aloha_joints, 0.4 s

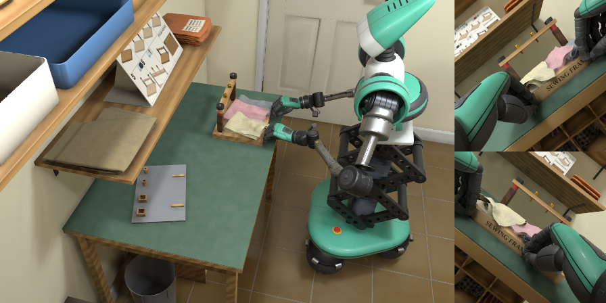R joints 1 27 -35 122 -37 -34 54, 481 -48 20, 63 18 -76, 73 20 65, 0, tips 16 48 123, 24 54 125, 5 45 123, -12 46 121, -28 49 110. L joints 20 55 -57 126 -44 -48 89, 476 112 18, 63 -14 -76, -74 17 -65, 0, tips 15 -41 124, 22 -51 126, 4 -47 124, -12 -50 121, -28 -53 109. Torso joints 196. Base. Camera 283 1598 1286, 19 -71 -67, -97 -26 0
[0.355, 0.957, -0.991, 2.199, -0.767, -0.841, 1.549, 0.00, 0.015, -0.041, 0.124, 0.022, -0.051, 0.126, 0.004, -0.047, 0.124, -0.012, -0.050, 0.121, -0.028, -0.053, 0.109, 0.023, 0.470, -0.616, 2.136, -0.648, -0.593, 0.950, 0.00, 0.016, 0.048, 0.123, 0.024, 0.054, 0.125, 0.005, 0.045, 0.123, -0.012, 0.046, 0.121, -0.028, 0.049, 0.110, 0.196, 0.000, 0.000, 0.000]

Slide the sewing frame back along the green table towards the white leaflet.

[0.403, 0.921, -0.984, 2.142, -0.717, -0.806, 1.522, 0.00, 0.015, -0.045, 0.123, 0.021, -0.049, 0.125, 0.004, -0.049, 0.125, -0.012, -0.051, 0.122, -0.027, -0.053, 0.109, 0.091, 0.462, -0.618, 2.079, -0.593, -0.587, 0.934, 0.00, 0.018, 0.071, 0.110, 0.019, 0.039, 0.118, 0.005, 0.043, 0.122, -0.012, 0.047, 0.122, -0.028, 0.049, 0.110, 0.196, 0.000, 0.000, 0.000]
